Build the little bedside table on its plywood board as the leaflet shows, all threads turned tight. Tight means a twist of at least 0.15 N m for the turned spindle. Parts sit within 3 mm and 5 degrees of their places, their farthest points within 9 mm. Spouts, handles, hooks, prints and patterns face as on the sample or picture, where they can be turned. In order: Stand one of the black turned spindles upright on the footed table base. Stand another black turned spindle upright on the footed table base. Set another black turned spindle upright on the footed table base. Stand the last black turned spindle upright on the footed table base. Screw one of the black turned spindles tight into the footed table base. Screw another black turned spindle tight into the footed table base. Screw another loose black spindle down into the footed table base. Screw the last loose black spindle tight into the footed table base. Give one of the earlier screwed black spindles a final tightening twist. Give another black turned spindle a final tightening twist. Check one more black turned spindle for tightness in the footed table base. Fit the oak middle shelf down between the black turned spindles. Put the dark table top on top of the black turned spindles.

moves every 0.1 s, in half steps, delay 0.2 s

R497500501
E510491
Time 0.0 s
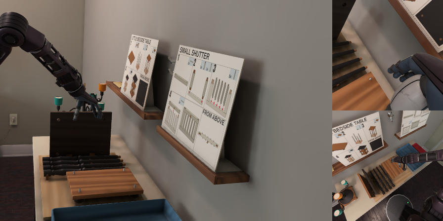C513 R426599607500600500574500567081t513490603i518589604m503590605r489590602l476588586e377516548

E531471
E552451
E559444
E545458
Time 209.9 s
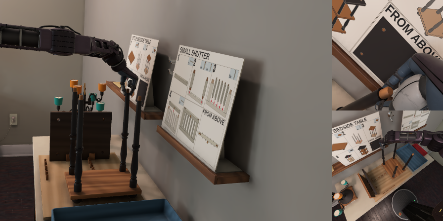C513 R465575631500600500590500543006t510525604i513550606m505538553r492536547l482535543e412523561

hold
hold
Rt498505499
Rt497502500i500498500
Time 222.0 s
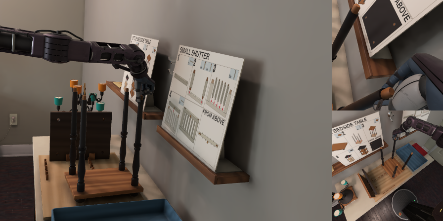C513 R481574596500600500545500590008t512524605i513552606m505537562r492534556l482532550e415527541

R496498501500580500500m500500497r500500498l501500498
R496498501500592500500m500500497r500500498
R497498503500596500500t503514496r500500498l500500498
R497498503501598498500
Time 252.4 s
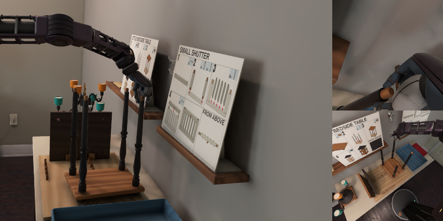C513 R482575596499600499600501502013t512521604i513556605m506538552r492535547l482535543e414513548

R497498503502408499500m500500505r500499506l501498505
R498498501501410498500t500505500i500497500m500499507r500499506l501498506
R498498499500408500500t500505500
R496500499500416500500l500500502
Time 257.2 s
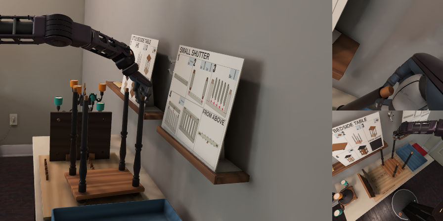C513 R482575596499600499600501505005t512527604i513553605m505536555r492534549l483533545e415514544

R499498502500552500500
Ri501491497m500501499r500501499l500501499
hold
hold
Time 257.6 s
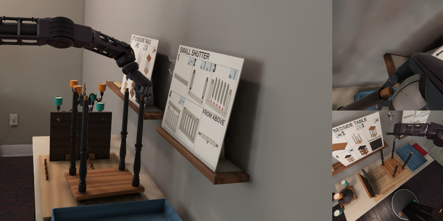C513 R482575596500600500592500461006t511526604i513552605m505537553r491534548l482534543e413516557

Rt504513496r500501500l500501500
R499500502499494502500t502506499i501496499
R499500502499464502500t500499500i500501500r500499500l500499500e505484468
R498500501501434502500t500498500i500503500r500499500l500499500
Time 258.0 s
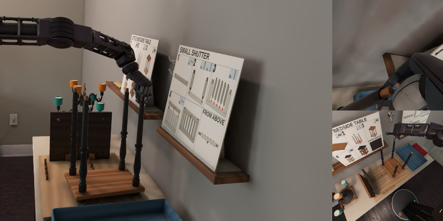C513 R482575596500600499592500461007t511526604i513552605m505538552r492535547l482535543e413516557

R498500499502416501500t500496500i500505500
R496500499502410501500
R496498501502410501500t500497500i500502500
R495496503502410501500t501497499i500501500m500499503r500500502l501500501
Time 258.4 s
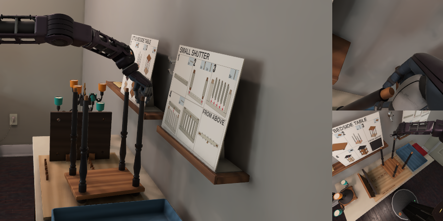C513 R482575596500600499600500503012t511522605i513556605m505538552r492535547l481534543e414513548

R495498503502410501500t501498500m500500505r500499505l500499503
R498498501502412501500t502507500i500498501m500499509r500499508l501499507
R498498499500412500500t501505500
R498498499501414498500t501506500i500496500m500499505
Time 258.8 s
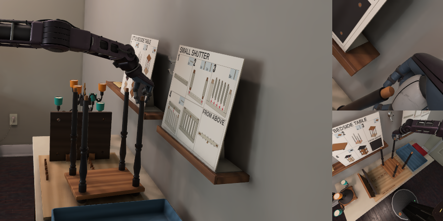C513 R482575596500600499580501559016t512519604i513557605m505537556r492534550l482533545e415518538

R495500503501442498500t500505500i500494500m500500502
Ri500494500
Rt500501500i500498500
Rt501506498i501495498m500500499r500500499l500500499
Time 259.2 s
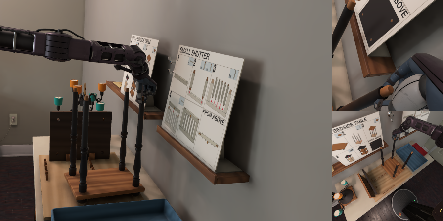C513 R482575596500600500545500589007t512526605i513554606m505536562r492534555l482533550e415526543

R496498499500502500500t502511496i502489496m500500497r500500498l500500498
R498498501500508500500t502513495i502486495r500500497
R498498501498536499500m500500497l501500498e502478469
R496496501498568499500t501513496i502486495m500500497r500500498l501500498
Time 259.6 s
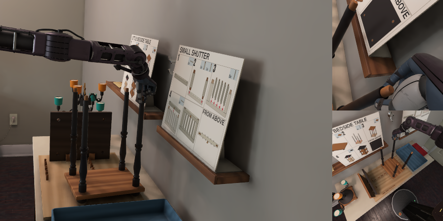C513 R482575596500600500545500589005t512527604i513553606m505537561r492534554l482533549e415526543

R494498500500586500500t502514496i502487496r500500498
R495498503502590499500m500500497r500500498l500500498
R497498503502594499500
R497498503500594500500m500500498r500500498l500500498
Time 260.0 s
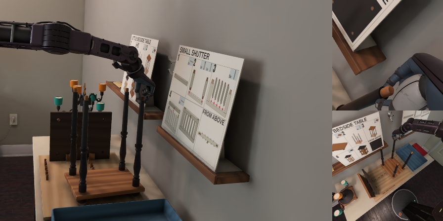C513 R482575595500600499579501561005t512527604i513553605m505537557r492533552l483533547e415520537

R497498503500594500500m500500498r500500498e495478563
R499498504500594500500
R499496502501594498500
R498498501500588500500t503511497i502491497m500500499r500501499l500501499
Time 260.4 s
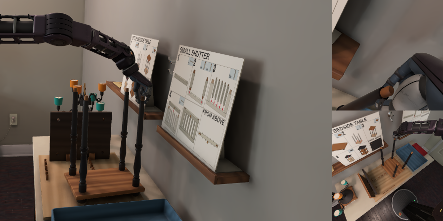C513 R482575596499600499600501505005t511527604i513552605m505537555r492533549l482533545e414513544

R498498501500558500500t501504499i500497499r500501500l500501500
R498498501500520500500t501500500i500502500m500500501r500500501l500500501
R498498501500470500500t501498500i499504500m500500501r500499501l500499501
R498498501500434500500t502496500i500506500
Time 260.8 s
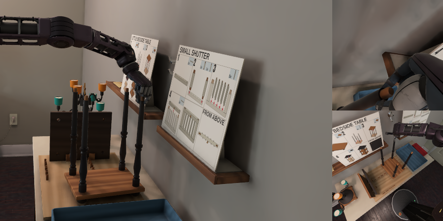C513 R482575596500600499591500458007t510525604i513552605m505537554r492534549l482534544e412516559

R496498501502412501500t503495500i500506500m500500504r500500502l500500501
R496498501501408502500i500504500r500500503l500500503
R496498501502406501500m500500505
R495500503500406500500t501500500m500500504l501499502
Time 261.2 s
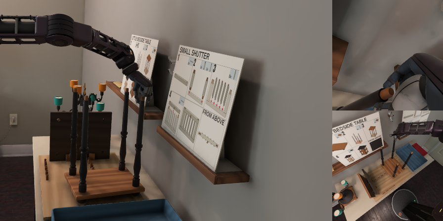C513 R482575596500600499600500500014t512520605i513558605m506537557r492533551l482533545e414514549

R496500501500408500500m500500502r500500502l500499502
R498498501502408501500t500506500i500496500m500500502r499501503l500500502
R498498499502408501500
R498498499501412498500t500505500i500495500
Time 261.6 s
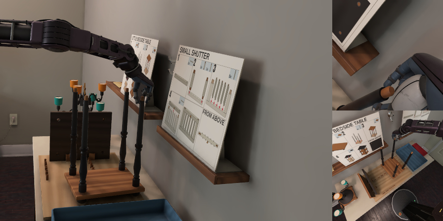C513 R482575596500600499581501558016t513520605i513559605m506537561r492533553l482532549e415518538

R495500503501442498500t500505500i500495500
Rt500504500i500495500
Ri500501500
Rt501506498i501495498
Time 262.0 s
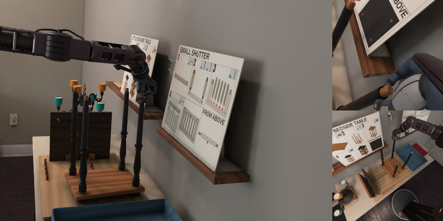C513 R482575596500600500545500589007t513525605i513554606m506537562r491534555l482533550e415526543

R496500499498502499500t502510497i502490497m500500498r500500498l500500498
R498498501498508499500t502513495i502485495m500500497l501500498
R498498501498536499500t502512496r500500498
R498498501500568500500m500500497r500500498l501501498e502462455
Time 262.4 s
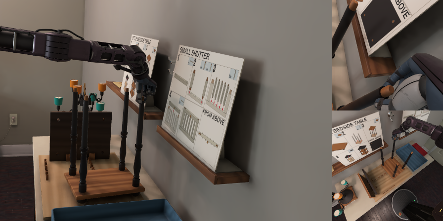C513 R482575596500600500545500589005t512527604i513554605m506537561r491534554l482533549e415526543

R496498501502586499500t502513496i502487496r500500498
R496498501502592499500m500500497r500500498l500500498
R497498503502592501500
R497498503500594500500m500500497r500500498l500500498
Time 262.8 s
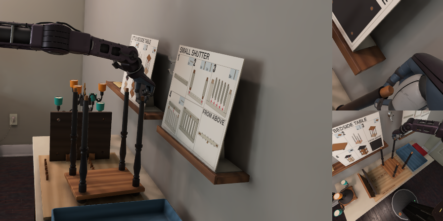C513 R482575595500600499579500561005t513527604i513553605m506537558r491534552l482534547e415520537

R497498503500592500500
R499498502500592500500e492492573
R499498502500594500500i502488496m500501498r500501498l500501498
R499498504500588500500
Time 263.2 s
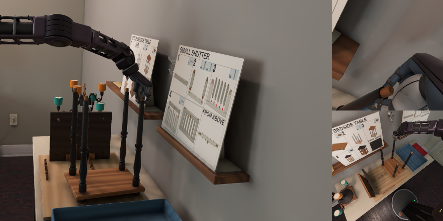C513 R482575596499600499600501504006t512527604i513552605m506537555r492534550l482534545e415514544

R497498503500560500500
hold
Rt505515496r500501499
hold
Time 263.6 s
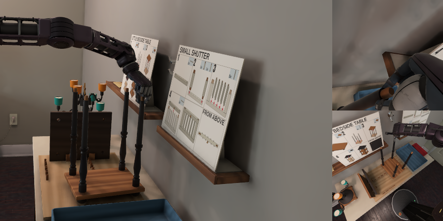C513 R482575596499600500590500457007t511526604i513552605m506538553r492535548l482535543e412516559

hold
Rt502508498i501495499
R499500502500492500500t499500500i500499500r500499500
R499500502500464500500t499498500i500502500
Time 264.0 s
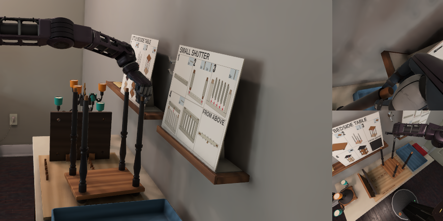C513 R482575596500600499590500457007t512525605i513552605m506538553r492535548l482535543e412516560

R498500501502432501500t500496500i500504500
R496500499502412501500t501495499i500507500m500500502r500500502l500500501e514480413
R496498499502408501500i500505500m500499506r500499503l501498502
R496498501502408501500t501498500m500498506l500499504
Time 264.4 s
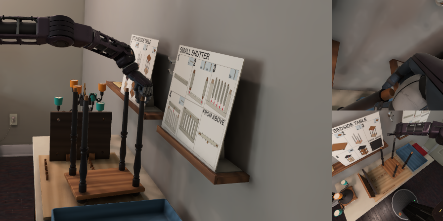C513 R482575596500600499599500485012t511522605i513555605m506538553r492535548l482535543e414515553

R495498505502408501500m499499506r500499505
R495498503500408500500m499500504r500500504l500500502
R498498499500408500500t501506500i500496500m500500503r500500504l501500504
R498498499500408500500
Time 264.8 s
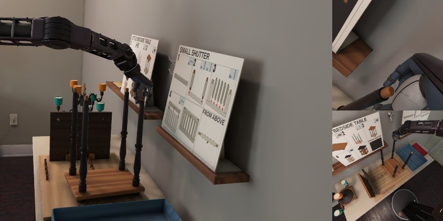C513 R482575596500600499589501545016t512519605i513559605m505536560r492533552l482533547e415515539

R498498499500414500500t501506500m500500501
R495500503501442498500t500505500i500496500l500500501
Rt500504500i500496500
Rt500501500i500498500
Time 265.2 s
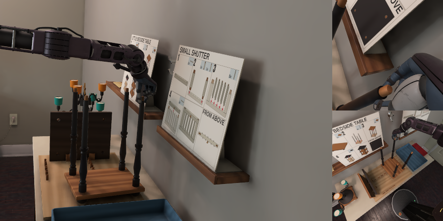C513 R482575595500600499550501586008t513525605i513555605m505536562r492533555l482533550e415524541

R496498499500500500500t501505498i500496499l500500499
R496498499500502500500t501511496i501491497m500500498r500500498l500500498
R496498501500508500500t502514495i502487495m500500497
R498498501498536499500t501512496r500500497l501500498
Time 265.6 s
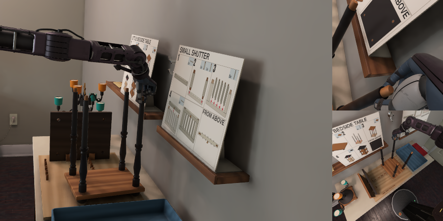C513 R482575596500600500545500589006t513527604i513554606m505536562r492533555l482533550e415526544

R498498501498568499500t501510497i502489497m500500497l501500498e502460457
R495498503500588500500t501506499i501494499m500500497r500500498
R495498503502594499500t502509498i501493498r500500498l500500498
R497498503502596501500t502510497i501490497m500500497r500500498l500500498
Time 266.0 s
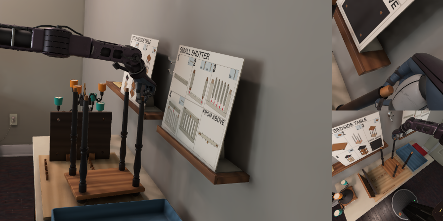C513 R482575596500600498569501572005t512527604i513553605m505536558r492533552l483533547e415523539

R497498503500598500500t503512496i501489496r500500498e495464548
R497498503500600500500t503513496i501488496m500500498r500500498l500500498
R499498504501600498500m500500498
R499496502501600498500m500501498r500501498
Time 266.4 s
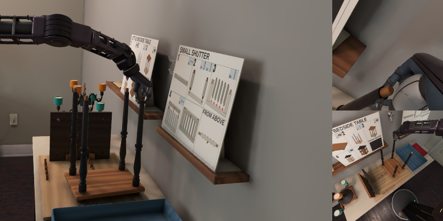C513 R482575595499600499599501517005t512527604i513553605m505536555r492533550l482533545e415514542

R501498502500598500500t503512496i501491497r500501499
R499498502500570500500t502505499i501497499m500500501
R497500503500530500500t501500500i500502500r500499501
R496498501500478500500t501498500i500504500
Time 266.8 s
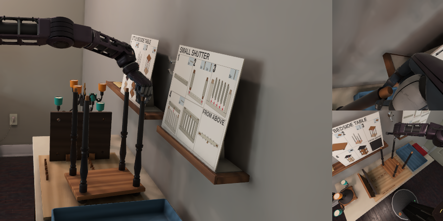C513 R482575596500600500589500455006t511526604i513551605m505537553r492534548l482533544e412516558

R496498499499436502500t501496500i499505500
R496498499501410502500i500504500
R494500500501404502500i500501500
R493500502502402501500t501498500i500501501m500500503r500500502l500500502
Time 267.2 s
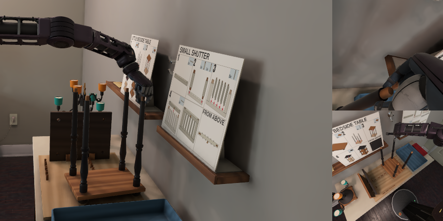C513 R482575596500600499596500473011t511523605i513556605m505537555r492533549l482533544e413516556

R495498503502402501500t501498500m500500505r500501504l500499503e504512435
R495498503502402501500i500502500m500500505l500500505
R498496501502404501500t501503500i500497500m500500505r499501505l500500504
R498500499500406500500t501506500i500495500l500500503
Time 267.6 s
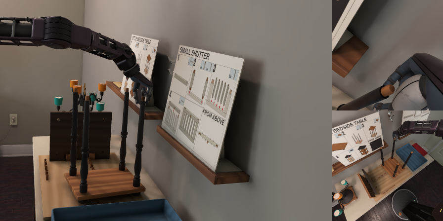C513 R482575596499600499593501538014t512520605i513558606m505536558r492533552l482533546e415515541

R500498500501406498500
R496500501501426498500t500505500i500500499
Rt500504500i500501500
Rt500504500i500501500
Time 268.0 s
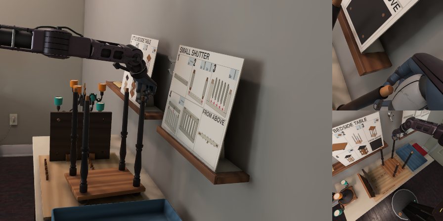C513 R482575596500600499553501585008t513525605i513556606m505536562r491534556l482533550e415524540

Rt500501500i500499500
Rt501505498i501493498m500500499r500500499l500500499
R498498501500502500500t501510496i502488496m500500497r500500497l501500498
R497498503500524500500t501512496i502486496
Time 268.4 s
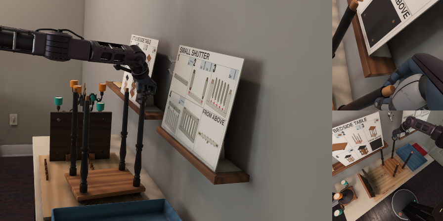C513 R482575595500600500545500589007t513528605i513558606m505536562r491534556l482533550e415526543

R498498501500558500500m500500497l501501498
R496498501500582500500t501512496m500500497r500500498l501500498
R496498501501592498500i501489497r500500498e499440489
R498498501500594500500m500500497r500500498l500500498
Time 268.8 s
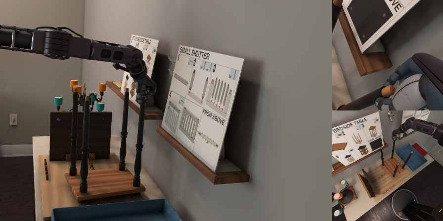C513 R482575596500600499565501576005t512529604i513555605m505537559r491534553l482533548e415524539

R498498501502598501500
R498498501502600501500m500500498r500500498l500500498
R500498500501600498500m500500498r500500498l500500498
R500498500499600498500
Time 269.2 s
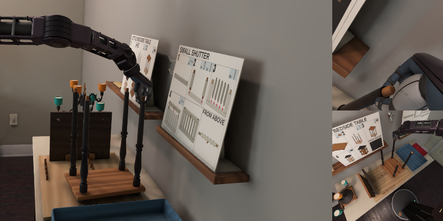C513 R482575596499600499597501523004t512529604i513555605m506537555r492534551l482533546e415514541

R500498500498600499500
R498498501500582500500m500501499r500501499l500501499
R496498501500546500500
hold
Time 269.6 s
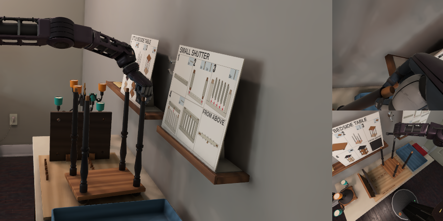C513 R482575596499600500591501458005t512528604i513554605m506537554r492534549l482533544e413516557

hold
Rt503513495r500501499l500501499
Rt502511497i501492498l500501500
R501498498500498500500t500504499i500497499
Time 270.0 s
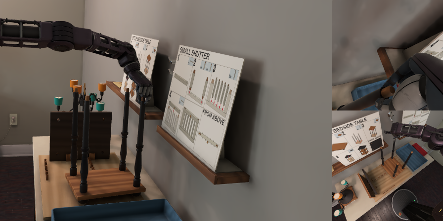C513 R482575596499600500585501447006t512528604i513554605m506538553r492535548l482534543e411519564

R503498497500494500500t499499500i500501500r500499501l500499501
R503500497500464500500t500497500i500503500l500499500e511478460
R501500498501430498500t500497500i500505500
R497500497500408500500i500503500
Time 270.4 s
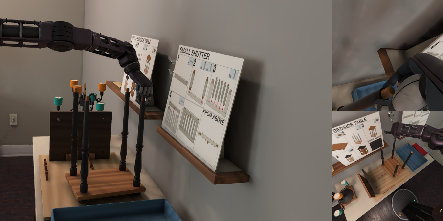C513 R483575596499600500587501450008t512525605i513555605m506538553r492535548l481534543e411519564

R494498498502402501500i500501500
R496498501502400501500i500499500
R495496505502400501500t500498499m500499502r500500501l501500501e507514438
R495498505502400501500t500497500i500501500m500500505r500500503l501499504
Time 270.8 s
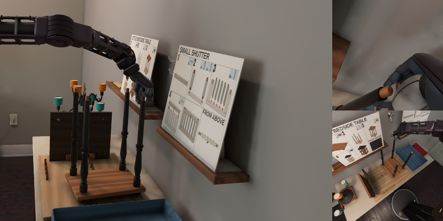C513 R483575595499600499600501506013t512523605i513558605m506538553r492534548l481534543e414514548

R495496503502402499500t501504500i500498500m500499509r500500507l501499507
R498498499502406499500t501504500i500497500
R500498500501408498500t501505500
R497500503501430498500t500504500i500497500
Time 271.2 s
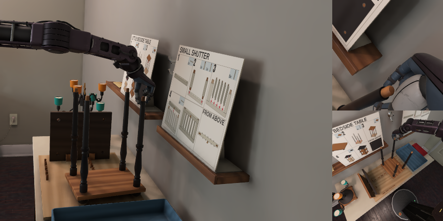C513 R483575595499600499575501566011t512523604i513557605m506536560r492534553l482533548e415519538

R493500504i500496500
Rt500501500i500501500
Rt501504499i501497499
Rt501508498i501492498m500500498r500500498l500500498
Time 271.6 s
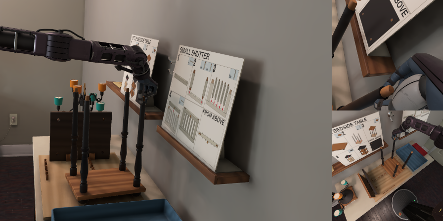C513 R483575596500600500545500589007t512526605i513555605m506536562r492534555l482533550e415526545

R498498501500502500500t502510497i502488497m500500497
R497498503498522499500r500500497l501500498
R495498503498554499500t502511496i502488496m500500497l501500498
R496498501500578500500m500500497r500500498
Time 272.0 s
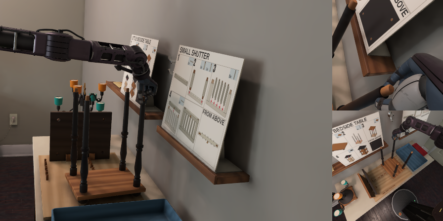C513 R483575595500600500546500589005t513528604i513554605m506537560r492534554l482533549e415526544

R496498501502588499500t502513496i501488496r500500498l500500498e500444484
R495498503502590501500m500500497r500500498l500500498
R497498503502590501500r500500498
R497498503500590500500m500500497r500500498l500500498
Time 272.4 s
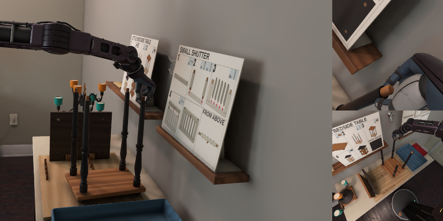C513 R483575595500600499583501555005t512528604i513553605m506537557r492534551l483533546e415520538

R499498502501592498500e492482564
R499498502501592498500t504513496m500501498r500501498l500501498
R499496504500590500500
R496498505500570500500
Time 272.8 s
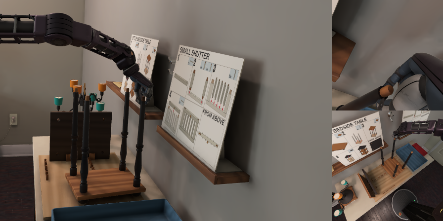C513 R483575595500600500600500499004t510527604i513552604m506537554r492534549l482533544e414513546

R496498505500538500500t505513496i501492498r499501499l500501499e493520540
Ri501491498
Rt501505498i501493498
Rr500501499
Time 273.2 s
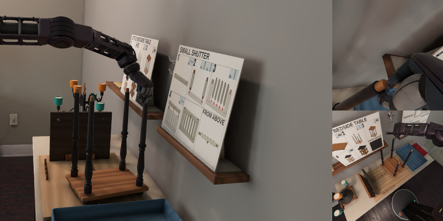C513 R483575595500600499592500461000t513537602i514547603m506538553r492535548l482534543e412516558

Rt500502500i501496499
Rt500495501i500502500m500500502r500500501l500500501
Rt499484503i499513502m499499506r500498506l501499504
Rt499478502i499519501m499500506r500499506l500499505
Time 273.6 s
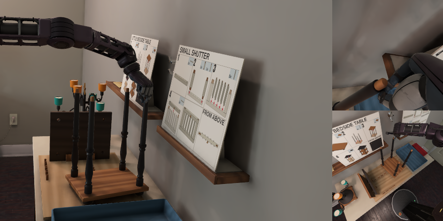C513 R483575595500600500592500461000t513536602i514546604m506538553r492536547l482535542e412516558

Rt499481501i499518501m500500504r500499504l500499504
Rt500489500i500510500m500500502r500500502
Ri500503500m500499504r500500502l500500501
Rl500500501
